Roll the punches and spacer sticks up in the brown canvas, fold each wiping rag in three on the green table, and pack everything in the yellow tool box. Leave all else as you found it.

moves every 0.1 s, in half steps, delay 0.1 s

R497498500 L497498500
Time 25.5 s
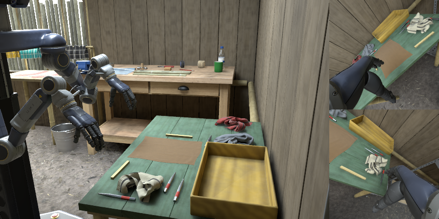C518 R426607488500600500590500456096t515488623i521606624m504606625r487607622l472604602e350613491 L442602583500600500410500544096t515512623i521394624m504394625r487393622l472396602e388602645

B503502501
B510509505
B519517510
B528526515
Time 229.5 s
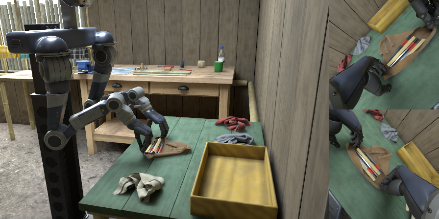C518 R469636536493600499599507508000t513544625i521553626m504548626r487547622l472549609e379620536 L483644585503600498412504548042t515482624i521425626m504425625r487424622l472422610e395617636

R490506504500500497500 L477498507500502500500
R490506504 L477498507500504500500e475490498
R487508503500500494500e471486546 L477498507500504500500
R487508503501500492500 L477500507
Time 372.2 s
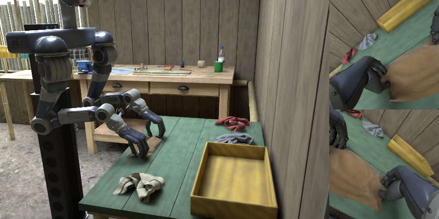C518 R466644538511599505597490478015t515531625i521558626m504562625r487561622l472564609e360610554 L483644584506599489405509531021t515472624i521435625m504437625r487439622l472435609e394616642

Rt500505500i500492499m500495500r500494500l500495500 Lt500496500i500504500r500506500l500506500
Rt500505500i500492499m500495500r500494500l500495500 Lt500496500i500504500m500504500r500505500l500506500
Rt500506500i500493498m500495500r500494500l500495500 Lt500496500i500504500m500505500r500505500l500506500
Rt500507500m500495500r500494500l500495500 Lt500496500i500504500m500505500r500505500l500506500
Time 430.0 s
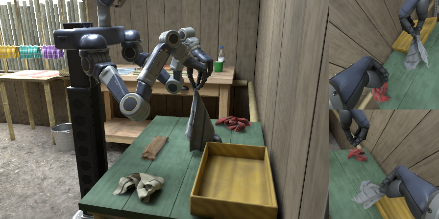C518 R530572551502600506598496521000t513538625i518552626m504551625r487546622l472549609e467581508 L543572599499600494428504569000t514457623i522448626m504450625r487449622l473448609e511591650

hold
hold
hold
hold
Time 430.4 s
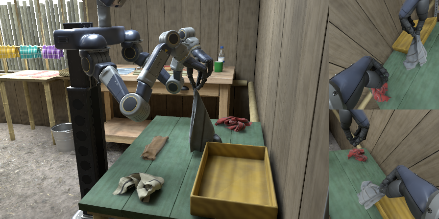C518 R530572551502600506598496521000t513538625i518552626m504551625r487546622l472549609e467582508 L543572599499600494427503569000t514457623i522448626m504450625r487449622l473448609e511591650

hold
L497498503
hold
hold
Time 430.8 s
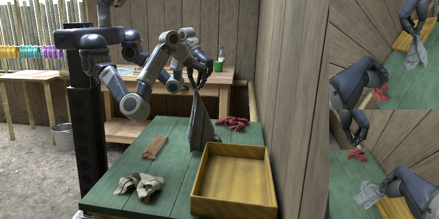C518 R530572551502600506598496521000t513538625i518552626m504551625r487546622l472549609e467582508 L543572599499600494428503569000t514457623i522448626m504450625r487449622l473448609e511591650

hold
hold
hold
hold
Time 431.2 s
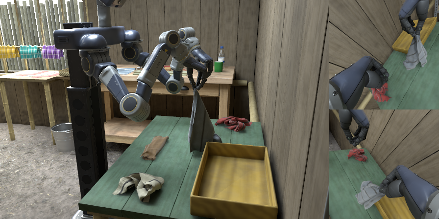C518 R530572551502600506598496521000t513538625i518552626m504551625r487546622l472549609e467582508 L543572599499600494428503569000t514457623i522448626m504450625r487449622l473448609e511591650

hold
hold
hold
hold
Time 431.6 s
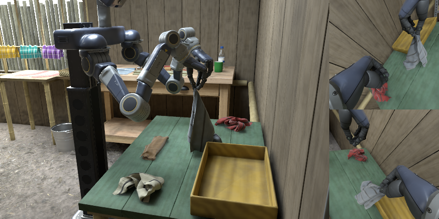C518 R530572551502600506598496521000t513538625i518552626m504551625r487546622l472549609e467582508 L543572599499600494428503569000t514457623i522448626m504450625r487449622l473448609e511591650

hold
hold
hold
hold
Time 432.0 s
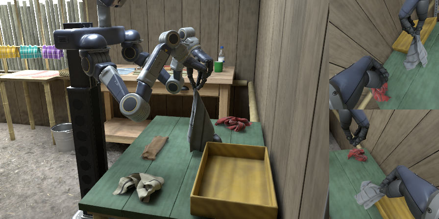C518 R530572551502600506598496521000t513538625i518552626m504551625r487546622l472549609e467582508 L543572599499600494428503569000t514457623i522448626m504450625r487449622l473448609e511591650

hold
hold
hold
hold
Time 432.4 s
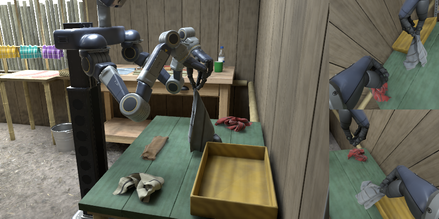C518 R530572551502600506598496521000t513538625i518552626m504551625r487546622l472549609e467582508 L543572599499600494428503569000t514457623i522448626m504450625r487449622l473448609e511591650

hold
hold
hold
L497502500i499503499e501500507
L496508498t500501500i499500500m500498500r500498500l499497500e500502516
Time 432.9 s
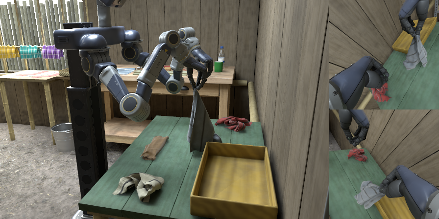C518 R530572551502600506598496521000t513538625i518552626m504551625r487546622l472549609e467582508 L543572599499600494428503569000t514457623i522448626m504450625r487449622l473448609e511591650

L495524494t500509501i500493501m500492501r500492500l499492500e493512522
L492540491t500516501i500487501m500487501r500485500l499488500e480526517
L490554485t500516500i500484501m500485500l500487500e468538509
L487562482t500510500i500490499r500491500
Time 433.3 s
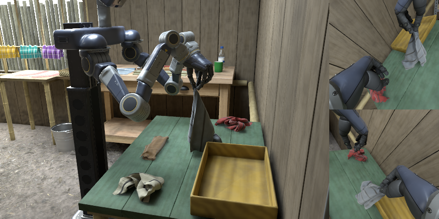C518 R530572551502600506598496521000t513538625i518552626m504551625r487546622l472549609e467582508 L542579598499600494427503569013t514468624i522439626m504441625r487438622l472438609e509594653

L487566479l501494500
L487566479
L487566482t501500500i499500500
L487566482
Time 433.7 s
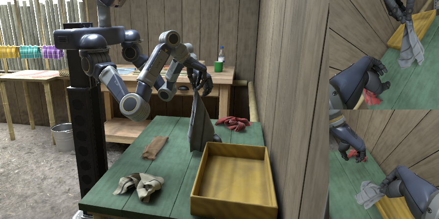C518 R530572551502600506598496521000t513538625i518552626m504551625r487546622l472549609e467582508 L540595592499600494428503569027t514474624i522432625m504433625r487432622l473430609e497605655

L489564481498500501500
L487562479497498503500
L487552479490496506500
L489542478484494512500
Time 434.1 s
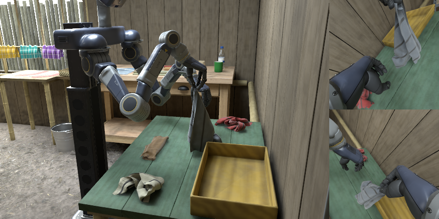C518 R530572551502600506598496521000t513538625i518552626m504551625r487546622l472549609e467582508 L538607588497600492427503568026t515474624i521432626m504433625r487432622l473430609e490610656

L489534478478492517500
L489528478473492521500
L489524478470490521500
L487524476470490521500
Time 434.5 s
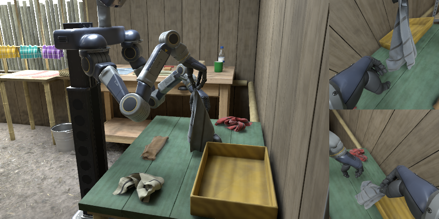C518 R530572551502600506598496521000t513538625i518552626m504551625r487546622l472549609e467582508 L535614582485595475423505563026t515474624i521432626m504433625r487432622l473430609e482615657

L487526476469490522500
L487526476470490523500
L487526476472490522500
L487526476470490521500
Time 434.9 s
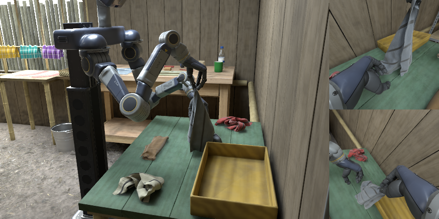C518 R530572551502600506598496521000t513538625i518552626m504551625r487546622l472549609e467582508 L532620575471582450417504555026t515474624i521432626m504433625r487432622l473430609e471618658

L486526478469490522500
L486526478472490522500
L487524479475490520500
L490520482479492516500
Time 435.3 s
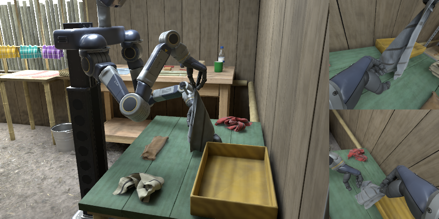C518 R530572551502600506598496521000t513538625i518552626m504551625r487546622l472549609e467582508 L529626569463564432412501548026t515474624i521432626m504433625r487432622l473430609e463620659

L494512490487496509500
L496504495493498504500
hold
hold
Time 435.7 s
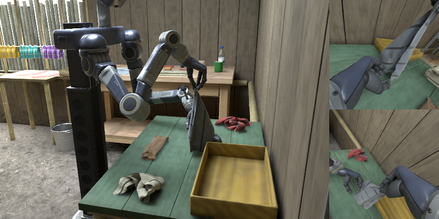C518 R530572551502600506598496521000t513538625i518552626m504551625r487546622l472549609e467582508 L528627568462557427411500546026t515474624i521432626m504433625r487432622l473430609e461620659

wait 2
L497498500
L495498494
L492498488
L490498485
L490498482
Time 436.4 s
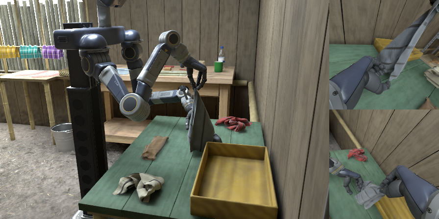C518 R530572551502600506598496521000t513538625i518552626m504551625r487546622l472549609e467582508 L527627566462557427411500546026t515474624i521432626m504433625r487432622l473430609e462620659

L489498481
L487498479
L489498481
L490500482
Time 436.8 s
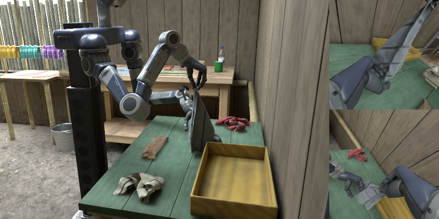C518 R530572551502600506598496521000t513538625i518552626m504551625r487546622l472549609e467582508 L525627562462557427411500546026t515474624i521432626m504433625r487432622l473430609e462620658

L490500485
L491498487
L493498492
hold
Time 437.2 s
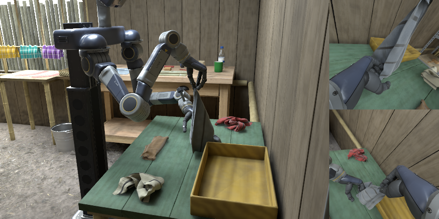C518 R530572551502600506598496521000t513538625i518552626m504551625r487546622l472549609e467582508 L523627558462557427411500546026t515474624i521432626m504433625r487432622l473430609e463620658

hold
hold
hold
Lt500499500i500502500m500501500r500503500l500502500
Lt500496500i500506500m500504500r500506500l500505500
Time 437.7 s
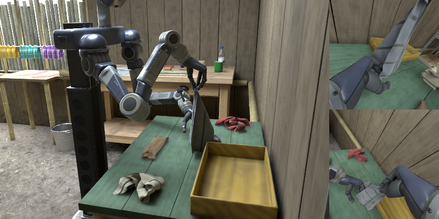C518 R530572551502600506598496521000t513538625i518552626m504551625r487546622l472549609e467582508 L523627558462557427411500546026t515474624i521432626m504433625r487432622l473430609e463620658

hold
Lt500496500i500506500m500504500r500506500l500505500
Lt500497500i500506499m500504500r500506500l500505500
Lt500497500i500506499m500504500r500506500l500505500
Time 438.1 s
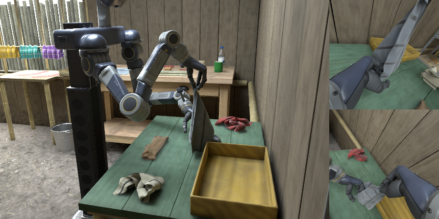C518 R530572551502600506598496521000t513538625i518552626m504551625r487546622l472549609e467582508 L523627558462557427411500546015t515469624i521440625m504438625r487441622l472437609e463620658

Lt500497500i500505500m500505500r500506500l500506500
Lt500496500i500504500m500505500r500506500l500506500
Lt500496500i500504500m500505500r500506500l500506500
Lt500496500i500505500m500505500r500506499l500506500
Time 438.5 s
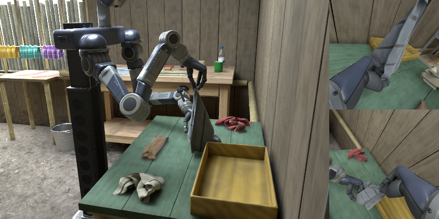C518 R530572551502600506598496521000t513538625i518552626m504551625r487546622l472549609e467582508 L523627558462557427411500546006t515466624i521445625m504443625r487447622l472443610e463620658

Lt500496500i500504500m500505500r501505499l500506500
Lt500496500i500505499m500505500l500505500
Lt500496500i500505499m500505500
Lt500495500m500505500
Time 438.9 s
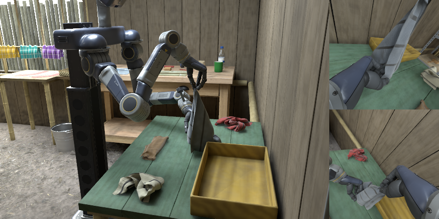C518 R530572551502600506598496521000t513538625i518552626m504551625r487546622l472549609e467582508 L523627558462557427411500546000t515463625i521449626m504450625r488453621l472451610e463620658

Lt500494500
Lt500492500
Lt500489497i499506498m501503499
Lt502479492i499512495m501506497
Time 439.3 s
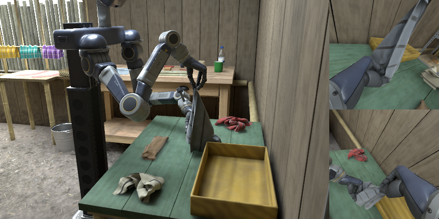C518 R530572551502600506598496521000t513538625i518552626m504551625r487546622l472549609e467582508 L523627558462557427411500546000t515462626i521449626m503451626r488453621l472451610e463620658

Lt503470486i498517492m501509495
Lt503470486
hold
hold
Li498518492
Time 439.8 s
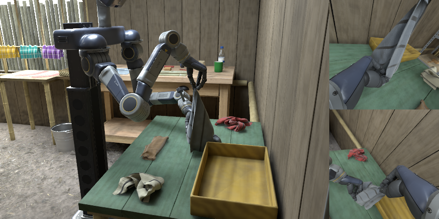C518 R530572551502600506598496521000t513538625i518552626m504551625r487546622l472549609e467582508 L523627558462557427411500546000t515460625i521449626m503453626r488453621l472451610e463620658

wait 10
L500496506
L504492517
L508488527
L510484536
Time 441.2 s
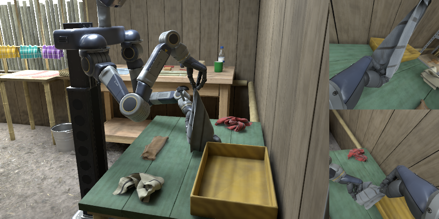C518 R530572551502600506598496521000t513538625i518552626m504551625r487546622l472549609e467582508 L524626559462557427411500546000t515460625i521449626m503453626r488453621l472451610e463620658

L513480545
L514478546
R498500501 L514478543
L516476542
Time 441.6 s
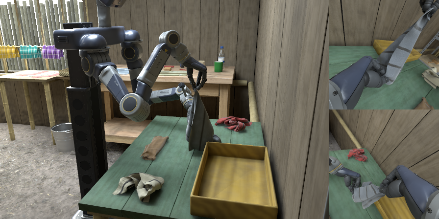C518 R530572551502600506598496521000t513538625i518552626m504551625r487546622l472549609e467582508 L527622568462557427411500546000t515460625i521449626m503453626r488453621l472451610e461620659

R498500501498502501500 L516472542
L516470542
R497500503500502500500 L516470539
R497500503500502500500 L517470538
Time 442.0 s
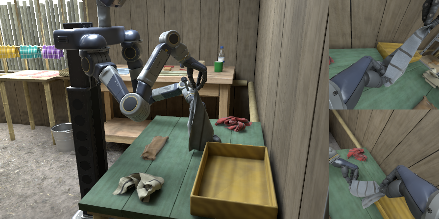C518 R530573551502600506598497520000t513538625i518552626m504551625r487546622l472549609e467582509 L531616578462557427411500546000t515460625i521449626m503453626r488453621l472451610e463620659

R498500501500502500500 L514468538
R498500501498504501500 L513466536
L515464535
R498500501500504500500e498494494 L515462532
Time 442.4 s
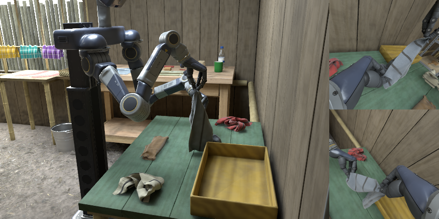C518 R530573551502600505598497518000t513538625i518552626m504551625r487546622l472549609e467581509 L534610585462557427411500546000t515460625i521449626m503453626r488453621l472451610e466619659

R498502501500504500500e495490488 L515460529
R497502500498504501500e495488488 L514460528
R497500500498504501500e496490490 L514460528
R498500501500504500500e498494494 L514460528502500499500
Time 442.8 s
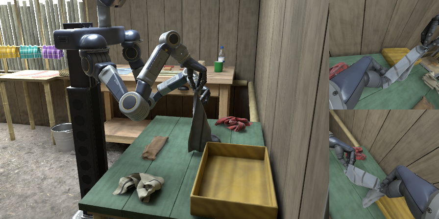C518 R530574551501600505599499515000t513538625i518552626m504551625r487546622l472549609e466579506 L538601592462557427411500546000t515460625i521449626m503453626r488453621l472451610e474617660

R498502501500504500500 L511460525504500499500
R498502501498504501500 L509462519512502495500
R498502501498504501500 L506468513518502490500
R498500501500504500500 L504470507522502486500
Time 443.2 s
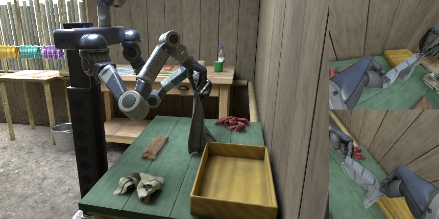C518 R530574551500600504599499513000t513538625i518552626m504551625r487546622l472549609e466579506 L540594596463561430412500547000t515460625i521449626m503453626r488453621l472451610e480615661

R496500501500504500500 L501472504527502485500
L498472501528502486500
R498500501498502501500 L498472501527500485500
L501474502528502483500
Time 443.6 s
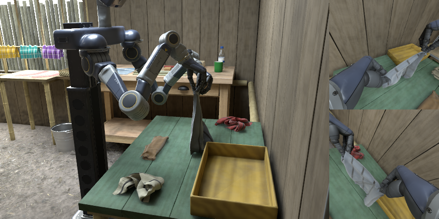C518 R530574551500600504600499510000t513538625i518552626m504551625r487546622l472549609e466579506 L541588598469577443412500548000t515460625i521449626m503453626r488453621l472451610e490610661

R498500501500502500500 L501474502528502483500
R497502500500502500500 L500474503528502483500
L498474501528502483500
L498474501529502485500
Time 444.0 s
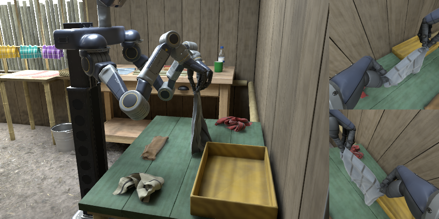C518 R530575551500600504600500508000t513538625i518552626m504551625r487546622l472549609e467579506 L542583599481591464413501549000t515460625i521449626m503453625r488453621l472451610e502601660

R498498501500502500500 L498474501528502486500
L500474500527502485500
L501474502527502485500e539452506
L498478501525502486500e539450517
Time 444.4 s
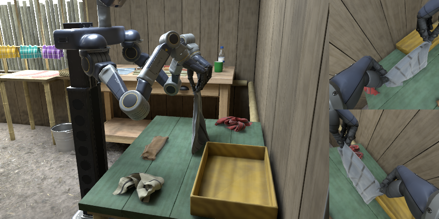C518 R530575551500600504600500508000t513538625i518552626m504551625r487546622l472549609e467579506 L543578600490598482413500550000t515459625i521449626m503453625r488453621l472451610e509595659

L497484503519502489500e531454521
L498490501510500494500e520468517
L500494503506500498500e512480514
hold
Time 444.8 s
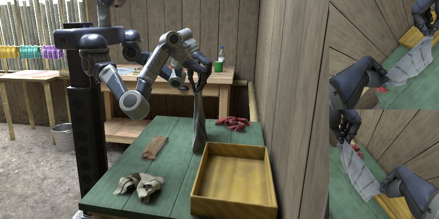C518 R530575551500600504600500508000t513538625i518552626m504551625r487546622l472549609e467579506 L544575600498600496414500551000t515459625i522449626m503453625r488453621l472451610e515585662

hold
hold
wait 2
R496500501 Le501496507
L496498501
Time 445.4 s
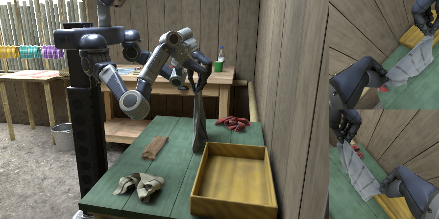C518 R530575551500600504600500508000t513538625i518552626m504551625r487546622l472549609e467579506 L544575601498600497414500551000t515459625i522449626m503453625r488453621l472451610e516584663

R491504502e493500492 L491498505e503494516
R484506503e488498486 L485500507e503494519
R479508503e483500486 L479500510e501496520
R476512503e481502487 L475500511e499496520
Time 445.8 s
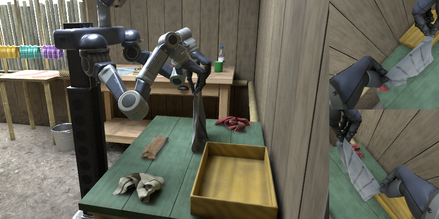C518 R528576551500600504600500508000t513538625i518552626m504551625r487546622l472549609e464579504 L542575601498600497414500551000t515459625i522449626m503453625r488453621l472451610e516583667

R474512504 L475502511e499498520
R474512504 L475502511e499498517
R476512503e483510493 L477504510e497500518
R476514503e480504489 L477508510e496500520
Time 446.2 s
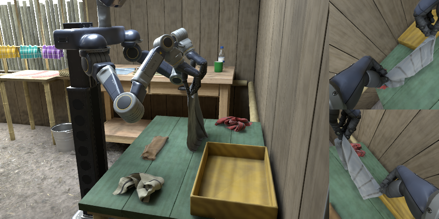C518 R523579552500600504600500508000t513538625i518552626m504551626r487546622l472549609e461580503 L537575603498600497414500551000t515459625i522449626m503453625r488453621l472451610e516582670

R476514505e481500487 L477510510e496502520
R476512505e482500489 L477510510e495502518
R476512505e483506493 L478510508e495502518
R476512505 L478512508e495500518
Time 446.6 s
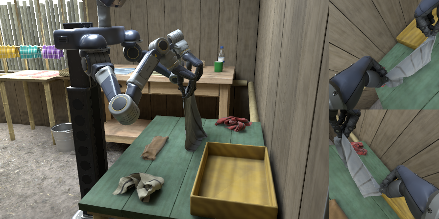C518 R518582553500600504600500508000t513538625i518552626m504551626r487546622l472549609e456581501 L532578605498600497414500551000t515459625i522449626m503453625r488453621l472451610e515582675

R479512503 L482510507e496500520
R483510502 L484508506e497496518
R489506502 Le500492516
L495500504
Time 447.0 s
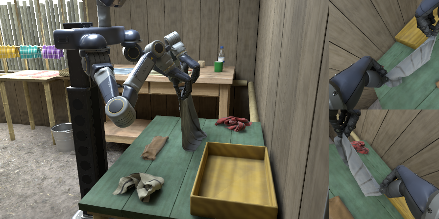C518 R514584554500600504600500508000t513538625i518552626m504551626r487546622l472549609e454584501 L528580606498600497414500551000t515459625i522449626m503453625r488453621l472451610e515581678

Le501494507
hold
hold
hold
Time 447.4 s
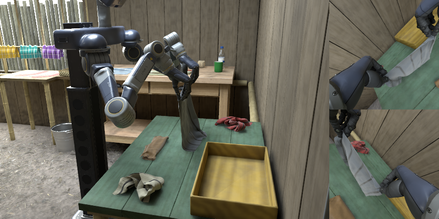C518 R514585554500600504600500508000t513538625i518552626m504551626r487546622l472549609e454584501 L528580606498600497414500551000t515459625i522449626m503453625r488453621l472451610e515580679

hold
hold
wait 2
R496500498 Le501494507
L497500503e501490513
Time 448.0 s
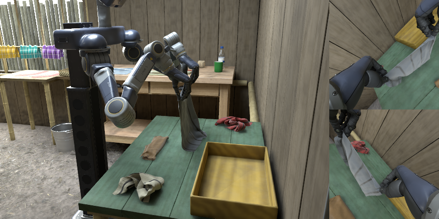C518 R514585554500600504600500508000t513538625i518552626m504551626r487546622l472549609e454584501 L528580606498600497414500551000t515459625i522449626m503453625r488453621l472451610e515580680

R491504502 L491504505e499490517
R487508503 L484506506e499494517
R481510503 L480508507e496496517
R477510504 L477510507e496496517
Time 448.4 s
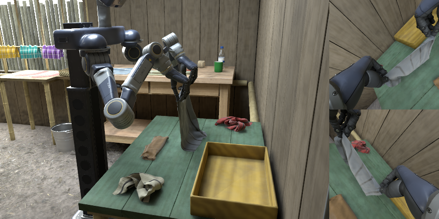C518 R512586555500600504600500508000t513538625i518552626m504551626r487546622l472549609e452585501 L525582607498600497414500551000t515459625i522449626m503453625r488453621l472451610e515578683

R477512507e486506496 L477512507e495496518
R477514507e482500492 L475514508e495498518
R478514506e481498490 L475512508e495496518
R477514507e482500492 L477512507e495496518
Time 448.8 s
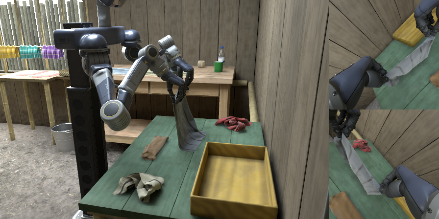C518 R507589557500600504600500508000t513538625i518552626m504551626r487546622l472549609e449586500 L520585608498600497414500551000t515459625i522449626m503453625r488453621l472451610e514577687

R478516506e480506496 L477516507e493496517
R480518504 L478518506e493498517
R481520503 L481518506e493498519
R483520504 L480518507e492498518
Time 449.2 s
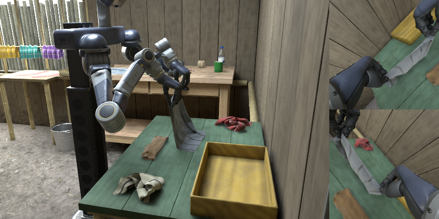C518 R503593558500600504600500508000t513538625i518552626m504551626r487546622l472549609e444589500 L516589609498600497414500551000t515459625i522449626m503453625r488453621l472451610e512577690

R483520504 L480520507e492496518
R483520504 L481518506e493496517
R484516503 L484516506e492502512
R487512503 L486512505e492506507
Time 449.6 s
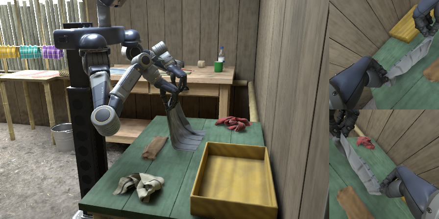C518 R500597559500600504600500508000t513538625i518552626m504551626r487546622l472549609e440591501 L513593611498600497414500551000t515459625i522449626m503453625r488453621l472451610e511576693

R493508501 L490508504e495506504
hold
L498500501
hold
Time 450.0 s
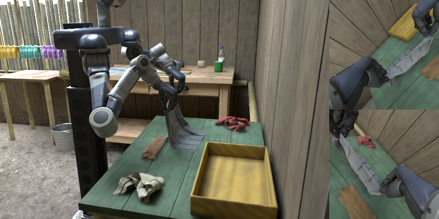C518 R499599559500600504600500508000t513538625i518552626m504551626r487546622l472549609e438593501 L511594611498600497414500551000t515459625i522449626m503453625r488453621l472451610e510577694

hold
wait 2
L500498500
L503498500
R506500498 L509498498
